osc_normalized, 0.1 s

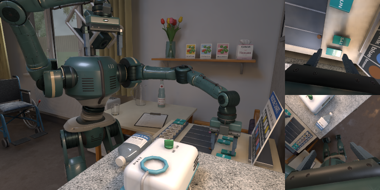R 347 -64 1284, 0 0 -100, 0 -100 0, 110. L 610 320 903, -1 0 -100, 90 44 -1, 66. Base. Camera 999 -333 1287, -81 54 -23, 56 83 0

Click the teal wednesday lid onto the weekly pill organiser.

[0.000, 0.000, 0.000, 0.000, 0.000, 0.000, -1.00, 0.004, -0.002, -0.005, 0.000, 0.000, 0.000, -0.21, 0.000, 0.000, 0.000]
